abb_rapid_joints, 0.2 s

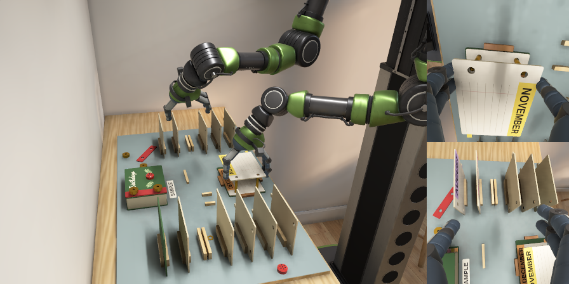R joints -22 16 83 143 79 7, 561 -166 1024, -16 -57 -81, -98 0 20, 106, tips 0 -62 146, 12 60 147, -12 61 148. L joints -37 -6 92 151 54 48, 421 15 893, 1 -2 -100, 100 0 1, 104, tips 0 60 146, 12 -61 147, -12 -61 147. Torso joints 817. Base. Camera 726 867 1484, -21 -85 -48, -97 23 1
T_ROB_R: MoveAbsJ [-22.1,15.6,82.5,142.8,78.6,7.3], vmax, fine, tool0;
T_ROB_R: g_MoveTo 105.9;
T_ROB_R: Set_thumb [0.0,-62.4,146.2];
T_ROB_R: Set_index [11.5,60.5,147.0];
T_ROB_R: Set_middle [-11.5,60.7,147.5];
T_ROB_L: MoveAbsJ [-37.3,-6.4,91.5,151.5,53.8,48.2], vmax, fine, tool0;
T_ROB_L: g_MoveTo 103.9;
T_ROB_L: Set_thumb [0.0,60.1,145.6];
T_ROB_L: Set_index [11.5,-60.9,147.0];
T_ROB_L: Set_middle [-11.5,-61.0,146.9];
Set_torso [817.1];
Set_base [0.0,0.0,0.0];

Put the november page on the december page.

T_ROB_R: g_MoveTo 119.7;
T_ROB_R: Set_thumb [0.0,-69.0,145.2];
T_ROB_R: Set_index [11.5,68.5,145.9];
T_ROB_R: Set_middle [-11.5,67.9,146.7];
T_ROB_L: MoveAbsJ [-37.2,-6.0,88.8,150.7,51.7,49.6], vmax, fine, tool0;
T_ROB_L: g_MoveTo 89.2;
T_ROB_L: Set_thumb [0.0,44.8,147.3];
T_ROB_L: Set_index [11.5,-48.1,148.8];
T_ROB_L: Set_middle [-11.5,-47.9,148.7];
Set_base [0.2,0.1,0.0];
